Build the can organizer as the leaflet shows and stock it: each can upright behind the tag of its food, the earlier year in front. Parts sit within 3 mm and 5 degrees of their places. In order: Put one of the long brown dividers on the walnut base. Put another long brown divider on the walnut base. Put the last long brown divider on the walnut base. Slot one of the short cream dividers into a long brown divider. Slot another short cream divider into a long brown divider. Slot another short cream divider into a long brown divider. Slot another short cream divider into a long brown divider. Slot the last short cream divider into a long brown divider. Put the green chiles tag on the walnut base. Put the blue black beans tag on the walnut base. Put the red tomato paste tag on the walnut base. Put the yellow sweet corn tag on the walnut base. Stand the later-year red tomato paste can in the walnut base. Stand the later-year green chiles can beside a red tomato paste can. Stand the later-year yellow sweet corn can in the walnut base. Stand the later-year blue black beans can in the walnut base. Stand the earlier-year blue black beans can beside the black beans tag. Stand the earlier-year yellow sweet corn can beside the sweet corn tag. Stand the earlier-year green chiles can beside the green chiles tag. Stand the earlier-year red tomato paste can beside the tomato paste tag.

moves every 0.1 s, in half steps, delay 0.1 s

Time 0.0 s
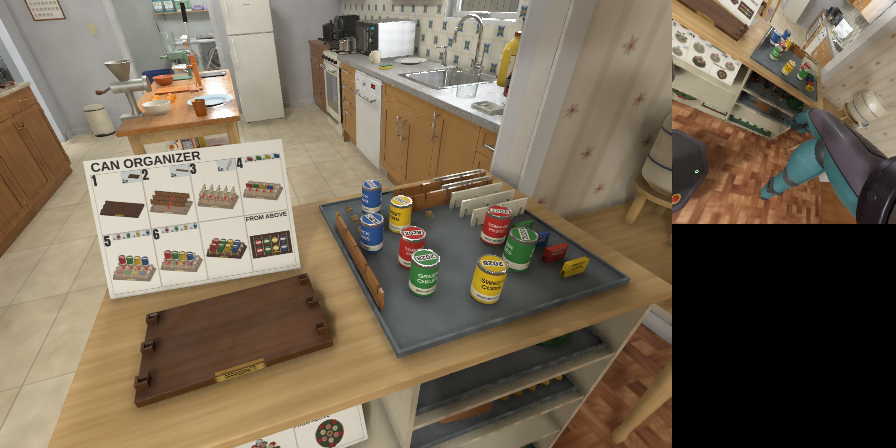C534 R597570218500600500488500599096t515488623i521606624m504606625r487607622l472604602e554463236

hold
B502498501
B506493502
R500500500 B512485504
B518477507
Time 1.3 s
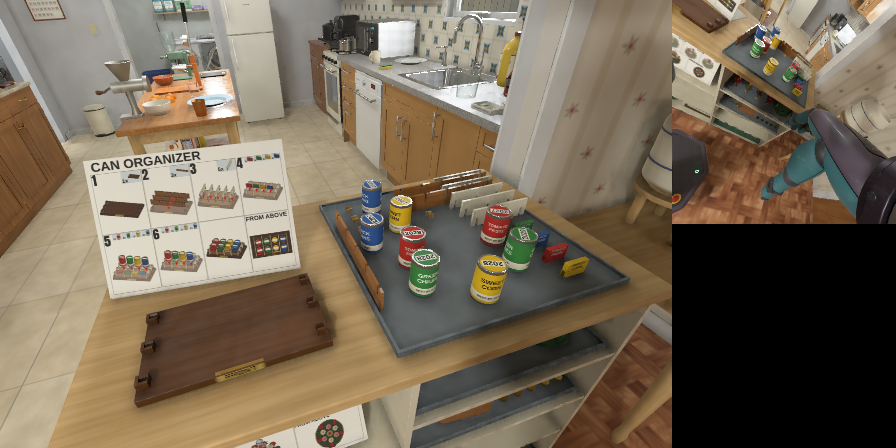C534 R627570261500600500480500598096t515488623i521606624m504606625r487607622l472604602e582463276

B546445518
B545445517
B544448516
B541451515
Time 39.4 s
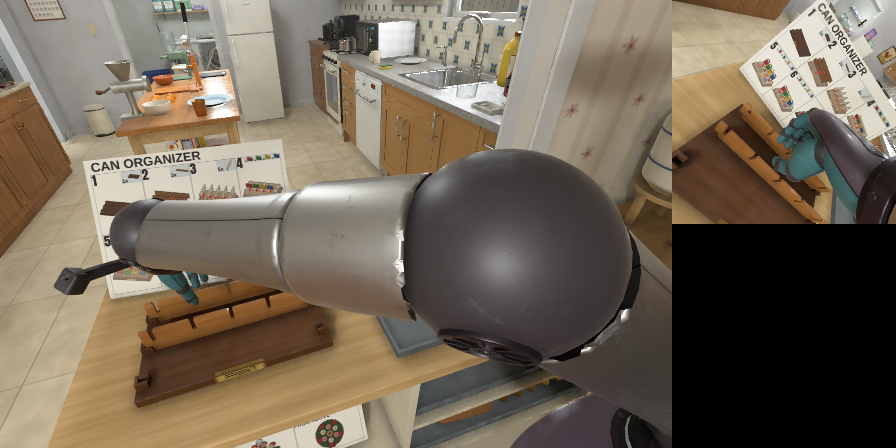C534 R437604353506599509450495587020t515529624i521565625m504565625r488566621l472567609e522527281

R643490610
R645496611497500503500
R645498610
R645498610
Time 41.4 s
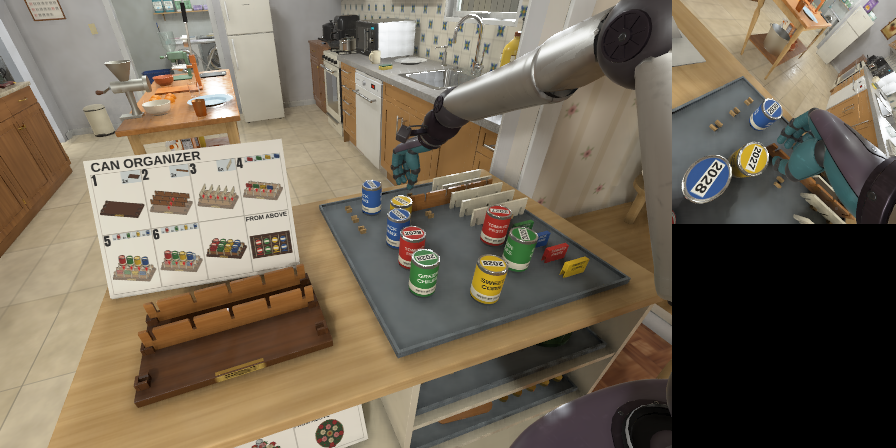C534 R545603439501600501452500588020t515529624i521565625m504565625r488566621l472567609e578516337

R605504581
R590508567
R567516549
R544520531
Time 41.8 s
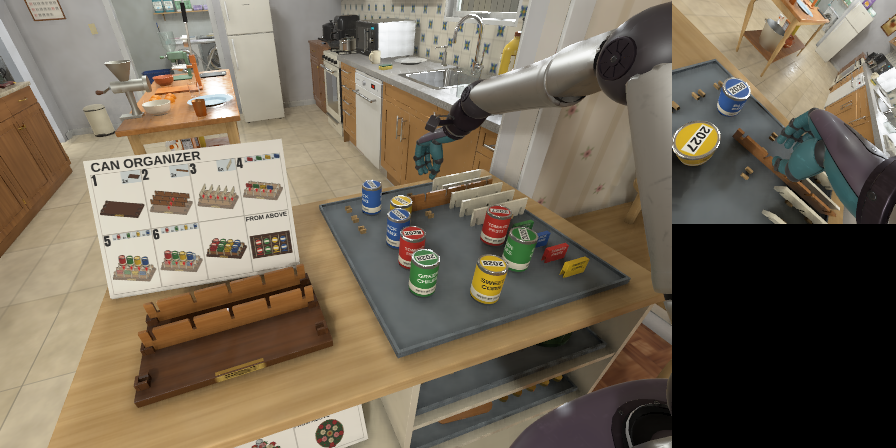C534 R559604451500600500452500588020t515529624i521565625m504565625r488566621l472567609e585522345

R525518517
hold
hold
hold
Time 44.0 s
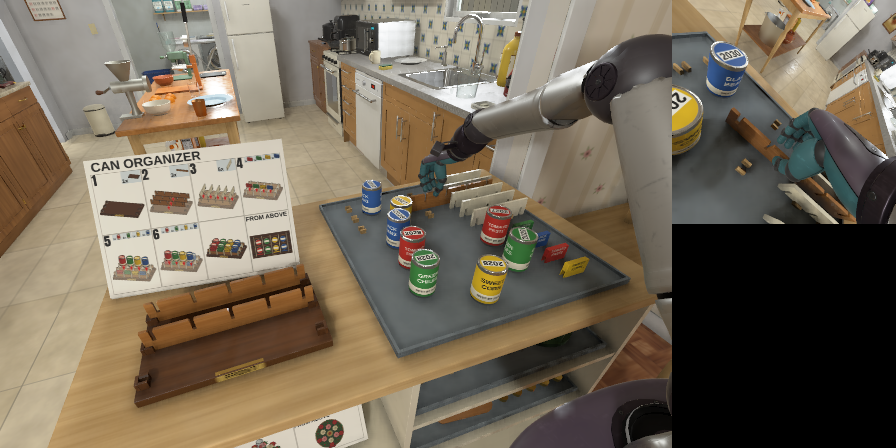C534 R562621453500600500452500588020t515529624i521565625m504565625r488566621l472567609e588530352

hold
hold
Rt500505500i500495500m500495500r500496500l500494500
hold
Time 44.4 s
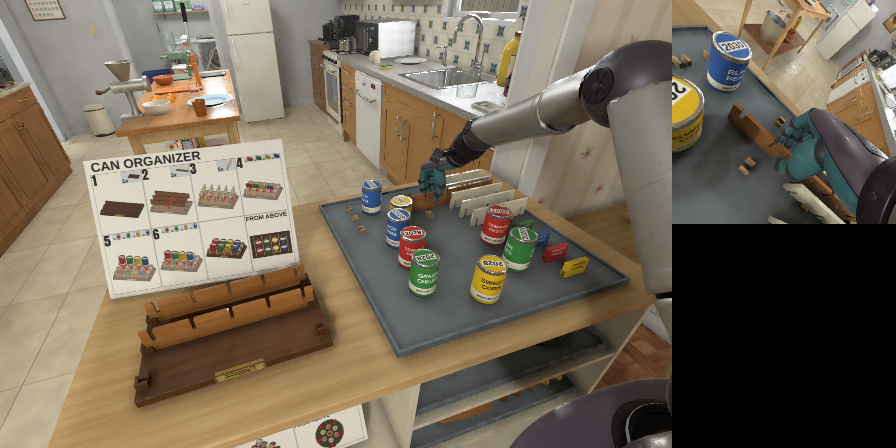C534 R562623453500600500452500588020t515529624i521564625m504564625r488566621l472567609e589530352

Ri500495500m500495500r500496500l500494500
Rt500504500i500495500m500495500r500496500l500494500
Ri500495500m500495500r500496500l500494500
Rt500504500i500495500m500495500r500496500l501494500
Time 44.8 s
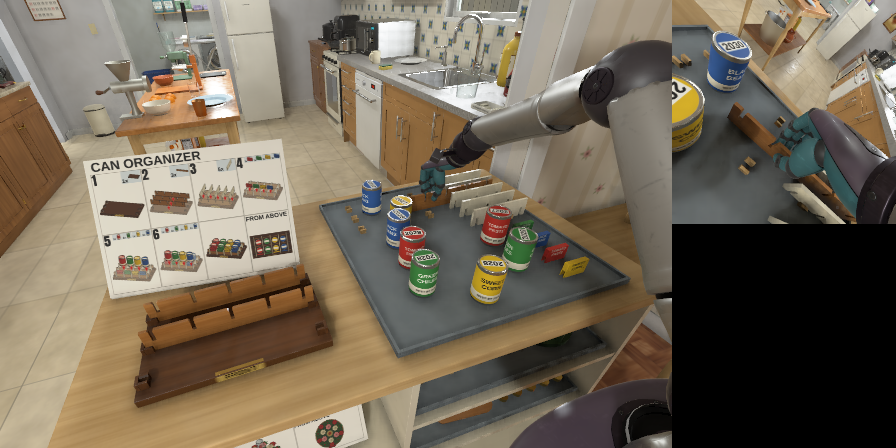C534 R562623453500600500452500588008t515535624i521558626m504558626r488560621l472558610e589530352

Rt500504500i500494500m500495500r500496500l501496500
Rt500502499i500498499m500499499r500492500l500496500
Rt501507498i500495498m500499499
Rt501513495i499493496m500498498
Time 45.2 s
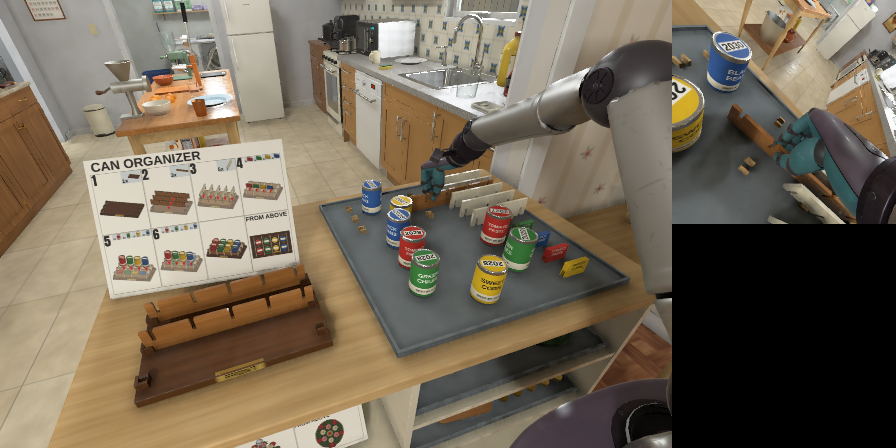C534 R562623453500600500452500588004t515536625i521555626m504553625r487553622l472553610e589530352

R499496498t501514495i499492497
R499482498t501514495i499491497m500496499r500498499l500499500
R499464498
R502438499
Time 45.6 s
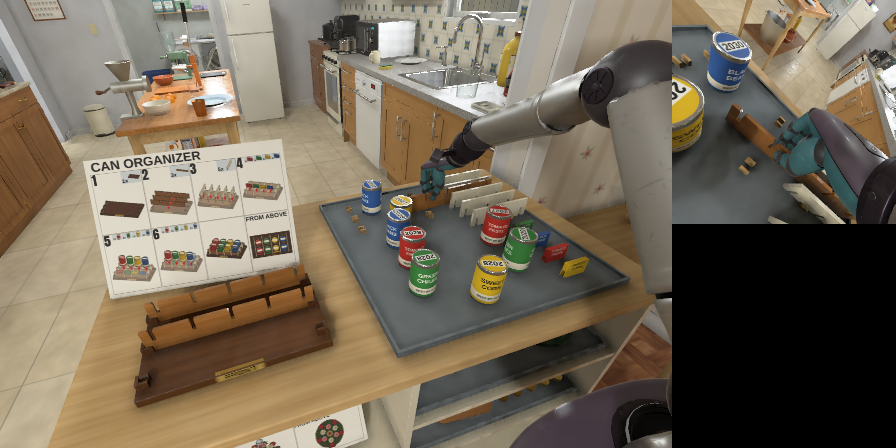C534 R562622453500600500452500588001t515538624i521555626m504553625r487551621l472551610e588530352

R501418497
R501412497
R501418497
R501442497
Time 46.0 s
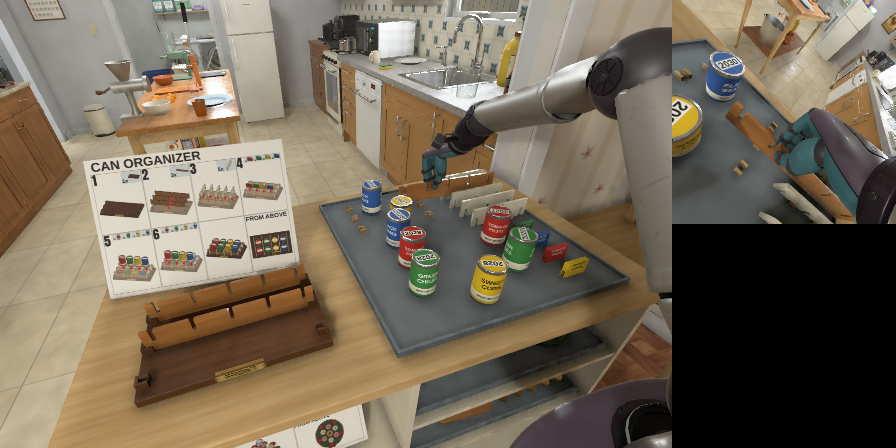C534 R562611453500600500452500588001t515538624i521555626m504553625r487551621l472551610e588525348

hold
hold
hold
hold
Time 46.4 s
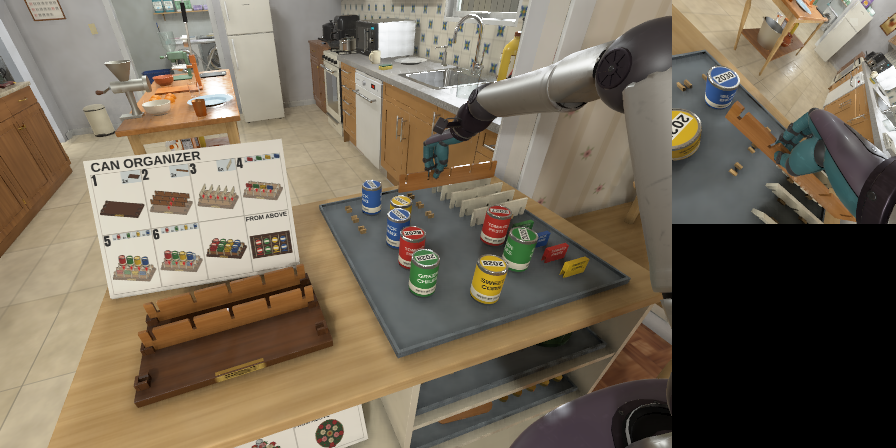C534 R562606453500600500452500588001t515538624i521555626m504553625r487551621l472551610e587524347

hold
R490476489
R477454476
R455430454
R435422433
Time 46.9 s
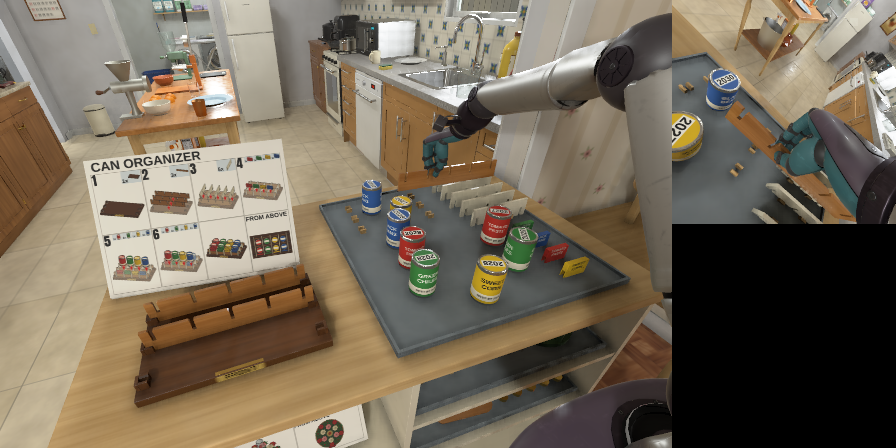C534 R560602451500600500452500588001t515538624i521555626m504553625r487551621l472551610e586521344

R412430409
R397446393
R384466381
R378480375
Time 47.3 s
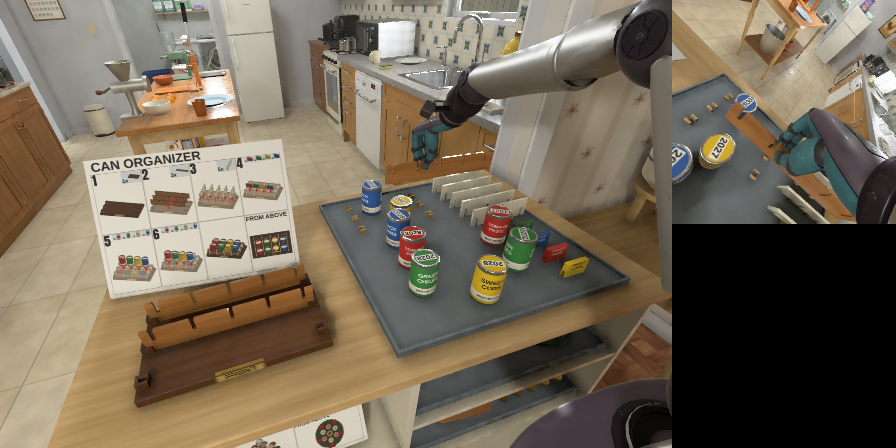C534 R547592438500600501452500588001t515538624i521555626m504553625r487551621l472551610e580511331

R375490373502500499500
R374496371t500513495m501496497
R374498371
R374498371
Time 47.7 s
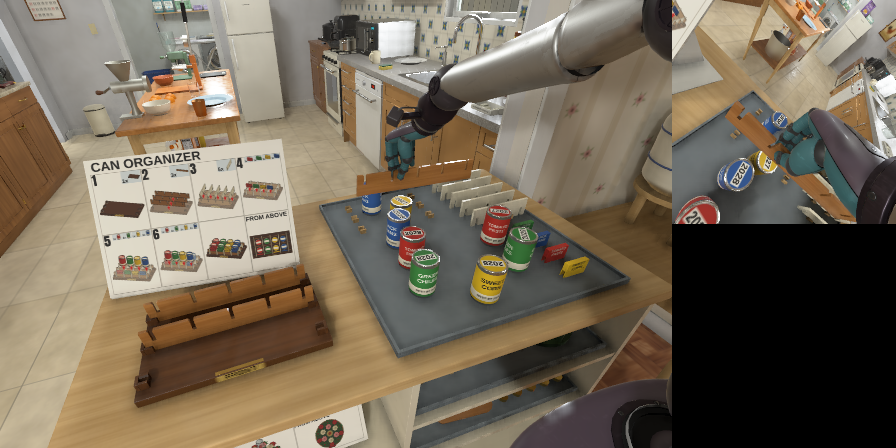C534 R528591419500600501452499588001t515538624i521555626m504553625r487551621l472551610e572505318

R376498371
R376498371502500499500
R376498371
R374498371
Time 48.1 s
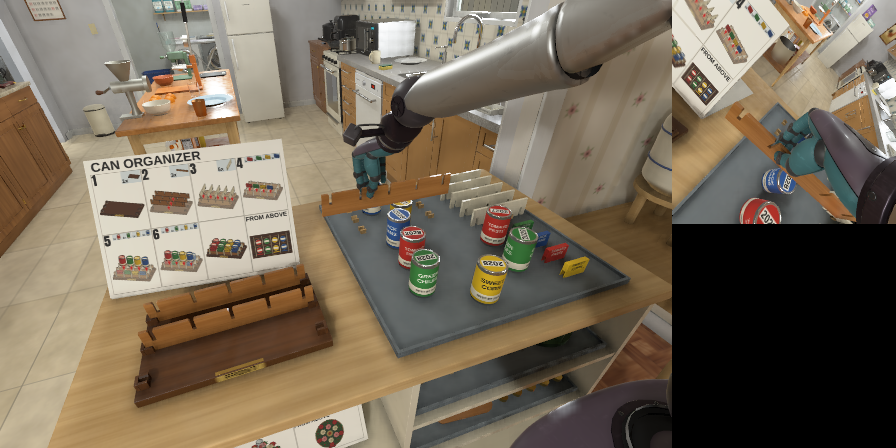C534 R508591400500600502452499588001t515538624i521555626m505553624r487550621l472551610e566502306

R375498373
R377498373e449504435
R377498373502500499500e447508438
R376498371
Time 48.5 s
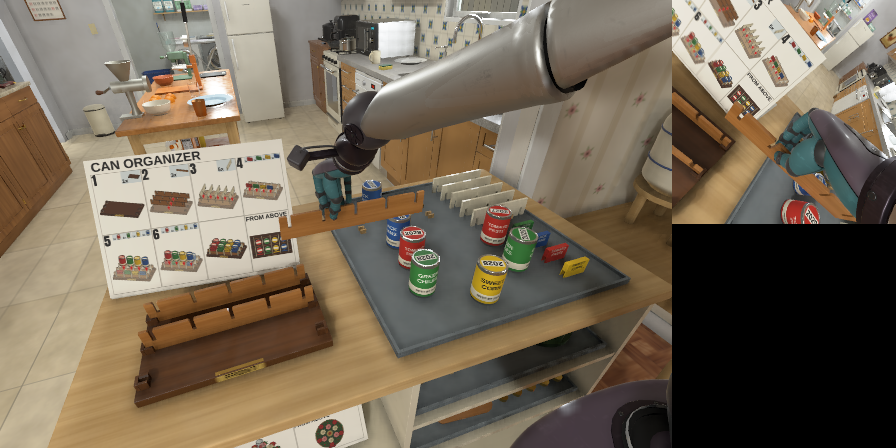C534 R489591381501600502452498588001t515538624i521555626m505553624r487550621l472551610e558503296

R374498371
R374498371502500499500
R376498371
R376500371
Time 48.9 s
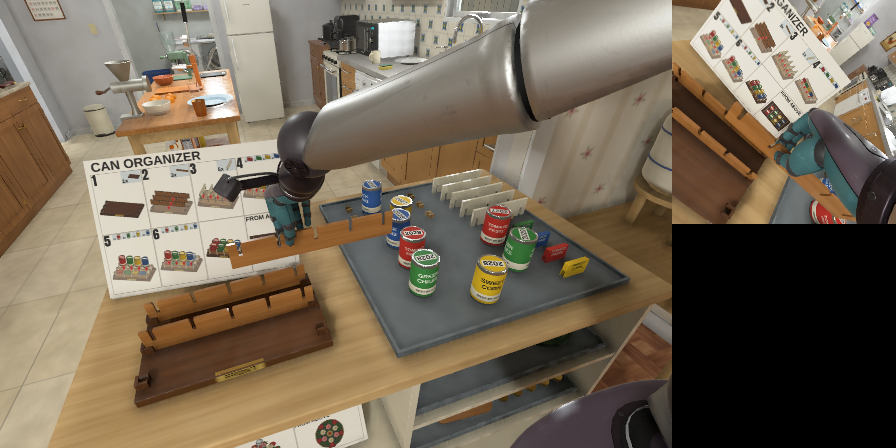C534 R470591361501600503452498588001t515538624i521555626m505553624r487550621l472551610e550505288

R379510374502500499500
R383524379
R396544392
R414562409
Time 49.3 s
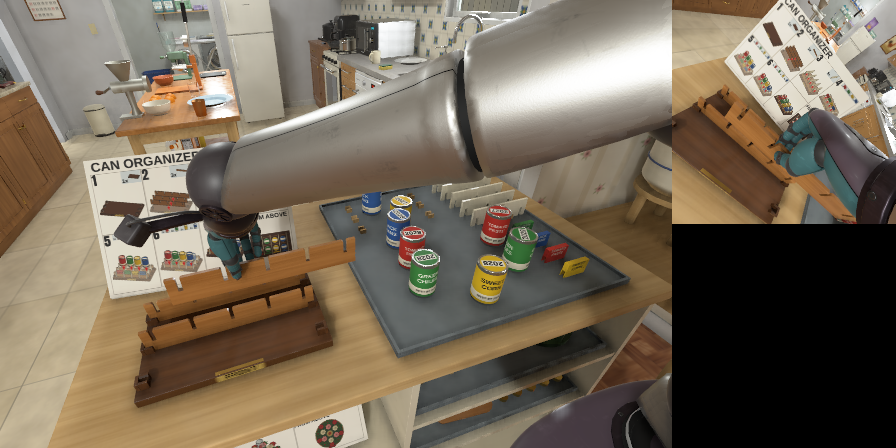C534 R451593343502600504452497588001t515538624i521555626m505553624r487550621l472551610e540511281

R437574433
R456578451
R473570469
R485556480
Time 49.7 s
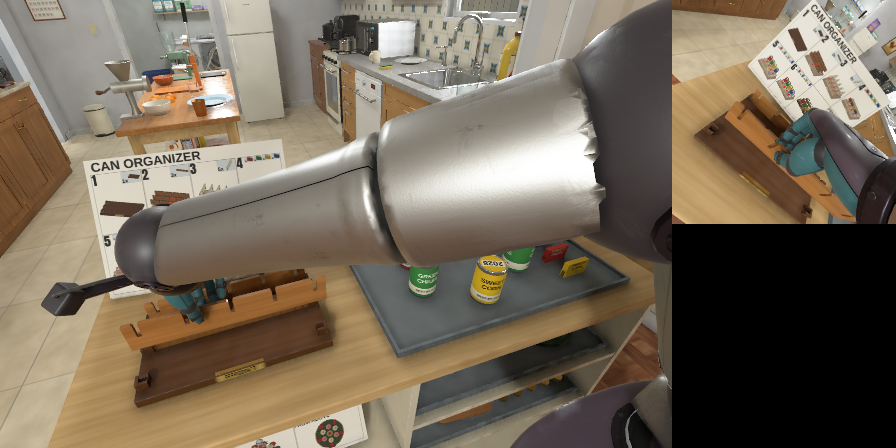C534 R440604332502600504452497588001t515538624i521555626m505553624r487550621l472551610e531518277

R494536489
hold
R501506497
hold
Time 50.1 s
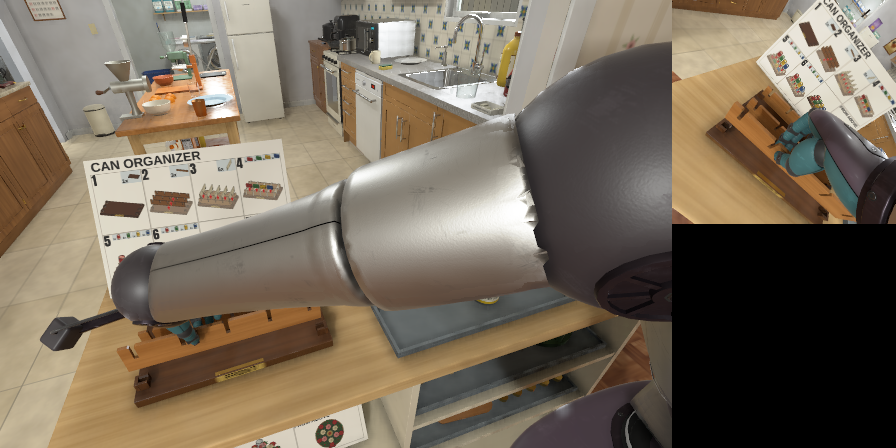C534 R439610330502600504452497588001t515538624i521555626m505553624r487550621l472551610e529520276

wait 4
R504498501
hold
hold
hold
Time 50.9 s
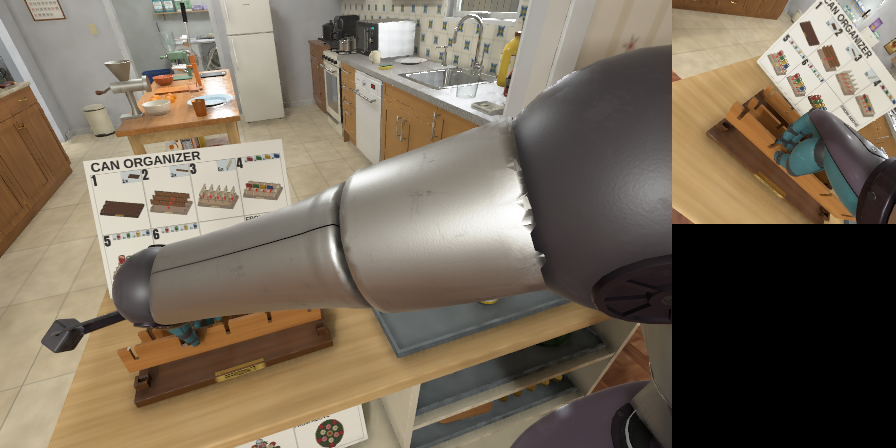C534 R439610331502600504452497588001t515538624i521555626m505553624r487550621l472551610e529520277

hold
R502504499503500501500t500512496i500490496m499497499
R504512499505500503500
R504518499
R503520497506502504500
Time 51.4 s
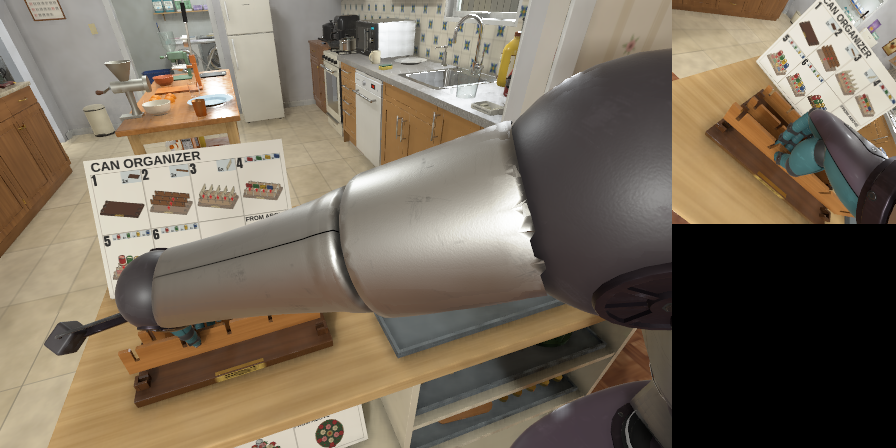C534 R439612331501600506452495588001t515537624i521554625m504553625r487551621l472551610e528521275

R504518499
R504516499
R504514499
R504514499501500502500
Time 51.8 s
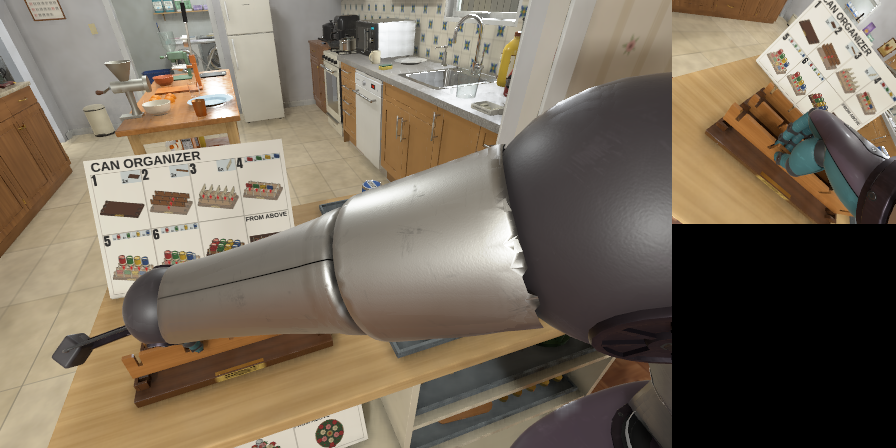C534 R439615331499600507453493588001t515537624i522554625m503553625r487551621l472551610e527522274

R506514500
R507512502
R509512501
R506512500
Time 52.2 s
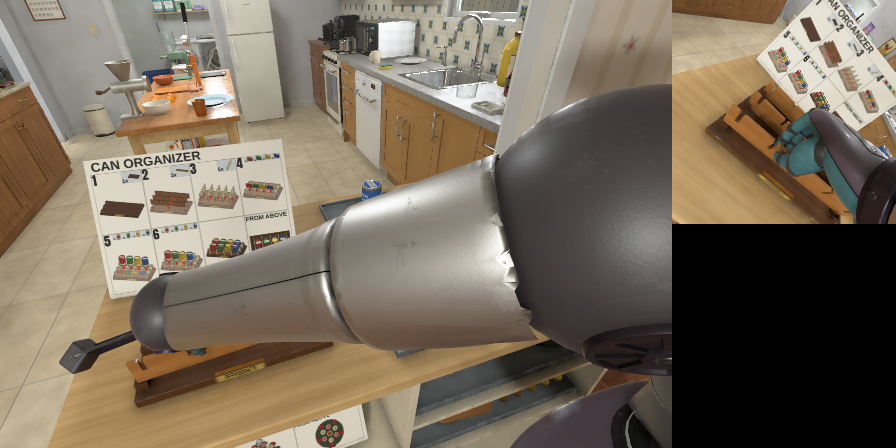C534 R439617331499600508453493588001t515537624i522554625m503553625r487551621l472551610e527523273

R504516499499500498500
R502520499501500496500
R502524499500500494500
R501526497502500493500
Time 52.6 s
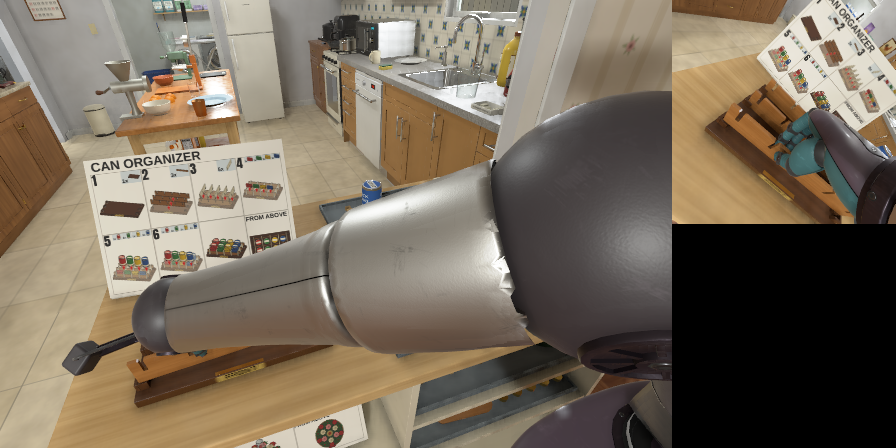C534 R439618331500600508453493588001t515537624i522554625m503553625r487551621l472551610e526524273

R501520497
R501516497
hold
hold
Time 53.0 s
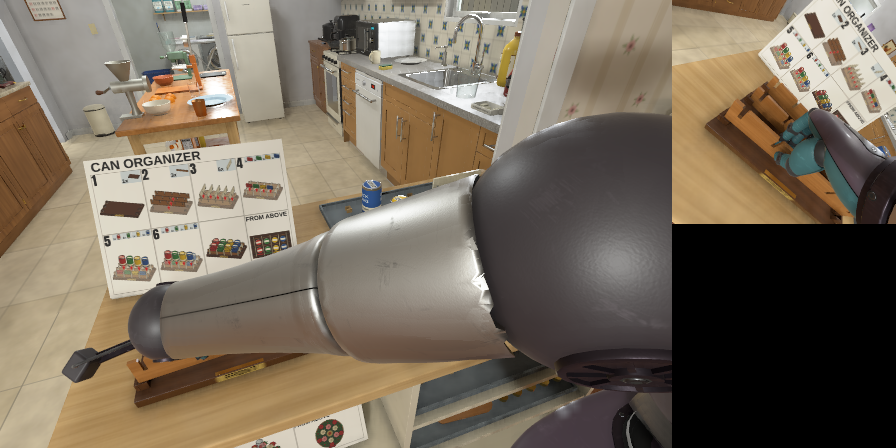C534 R439619331502600509453493588001t515537624i522554625m503553625r487551621l472551610e525525273

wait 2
R504502499
R504496499
R502490499
R503486501
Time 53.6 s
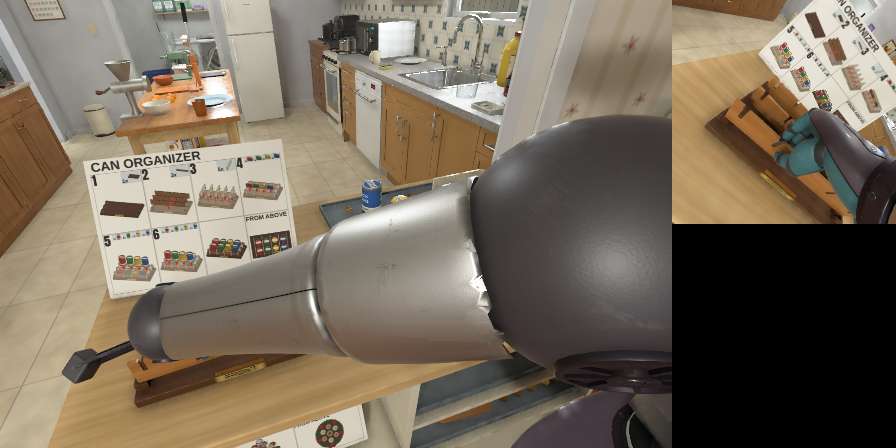C534 R439619331502600509453493588001t515537624i522554625m503553625r487551621l472551610e525525273

R503486501
hold
hold
hold
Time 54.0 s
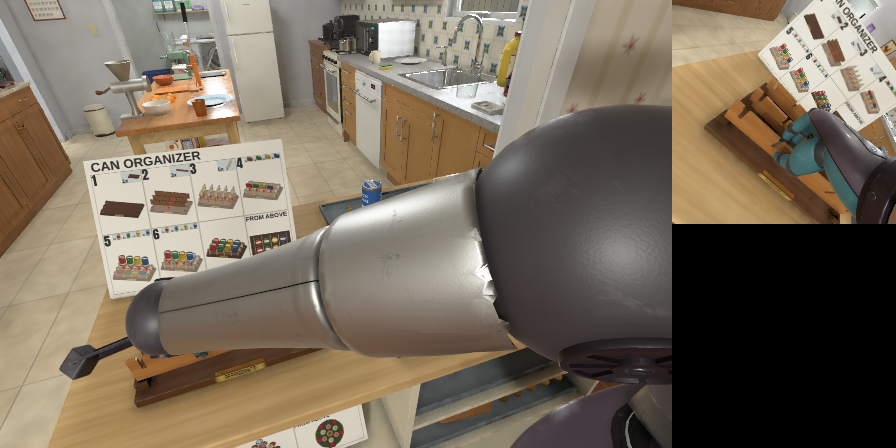C534 R439618331502600508453494588001t515537624i522554625m503553625r487551621l472551610e525524273

R502496499
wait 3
R501496497500504500500
R499494498498506501500
R499492498498508501500
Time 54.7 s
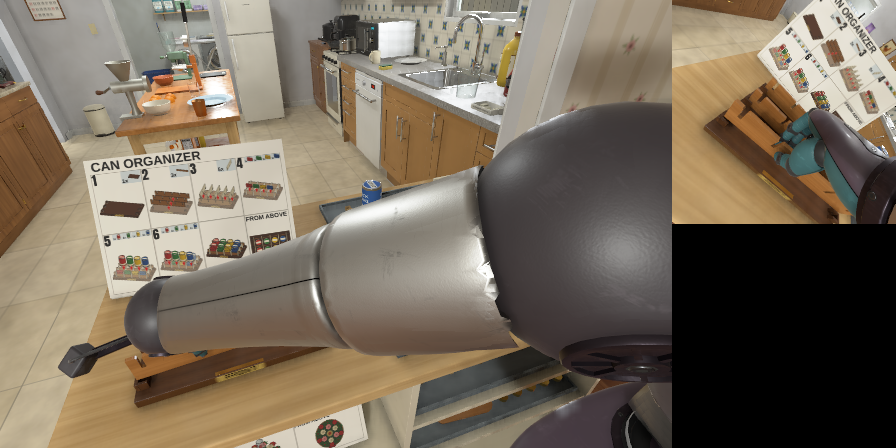C534 R439617331502600508454494588001t515537624i522554625m503553625r487551621l472551610e525524273

R499490498496508501500
hold
hold
Rt500513496i499492497m501497498r501497499
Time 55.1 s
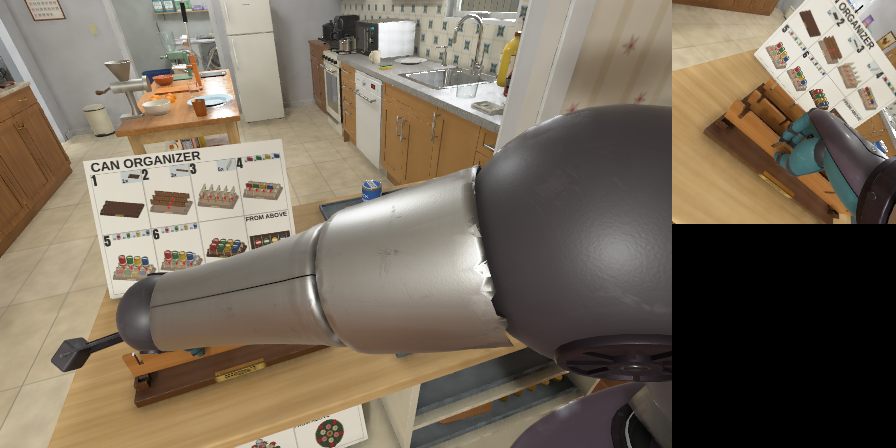C534 R439616331502600507457495590001t515537624i522554625m503553625r487551621l472551610e525524274

hold
hold
R502498499501500502500
hold
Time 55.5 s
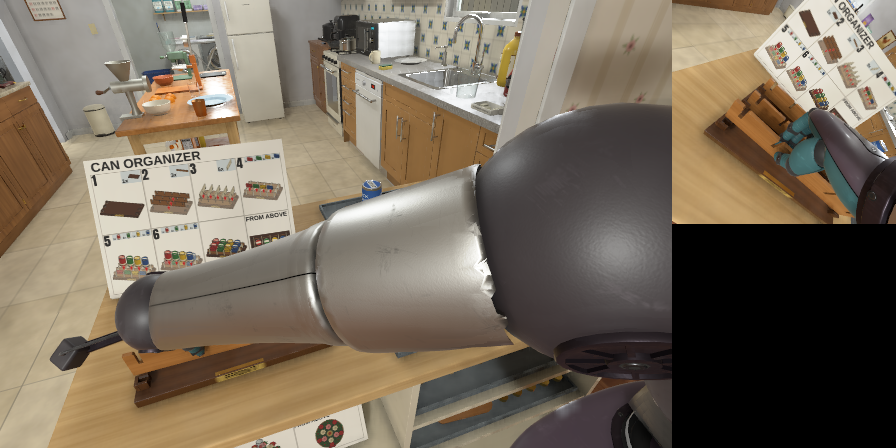C534 R439616331502600506457495590001t515537624i521554625m504553624r488550621l472551610e525524274

R502502499
R502506499
R504512499
R504514499501500502500
